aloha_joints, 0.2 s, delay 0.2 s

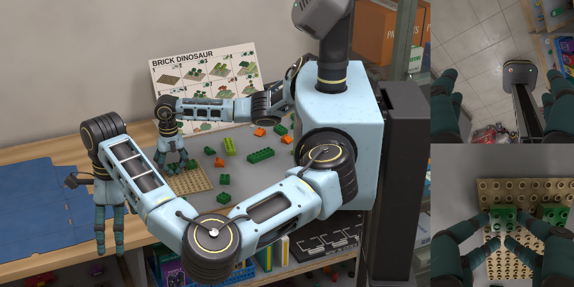R joints 27 41 -18 75 -137 95 -19, 495 -415 35, -2 -1 -100, -93 -37 3, 33, tips 19 -24 130, 19 26 132, -19 10 127, -19 -10 127. L joints 78 47 -60 97 -96 112 -43, 490 228 296, 0 0 -100, 0 -100 0, 112, tips 19 66 131, 19 -66 131, -19 -66 131, -19 66 131. Torso joints 806. Base. Camera 184 1136 1012, 9 -87 -49, -100 -9 -4
[1.366, 0.813, -1.047, 1.698, -1.671, 1.957, -0.742, 1.00, 0.019, 0.066, 0.131, 0.019, -0.066, 0.131, -0.019, -0.066, 0.131, -0.019, 0.066, 0.131, 0.470, 0.709, -0.308, 1.307, -2.392, 1.660, -0.331, 0.30, 0.019, -0.024, 0.130, 0.019, 0.026, 0.132, -0.019, 0.010, 0.127, -0.019, -0.010, 0.127, 0.806, 0.000, 0.000, 0.000]

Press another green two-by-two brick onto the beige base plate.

[1.365, 0.815, -1.047, 1.702, -1.671, 1.956, -0.741, 1.00, 0.019, 0.066, 0.131, 0.019, -0.066, 0.131, -0.019, -0.066, 0.131, -0.019, 0.066, 0.131, 0.486, 0.744, -0.296, 1.430, -2.348, 1.771, -0.246, 0.38, 0.019, -0.030, 0.130, 0.019, 0.030, 0.131, -0.019, 0.028, 0.131, -0.019, -0.028, 0.130, 0.807, 0.000, 0.000, 0.000]
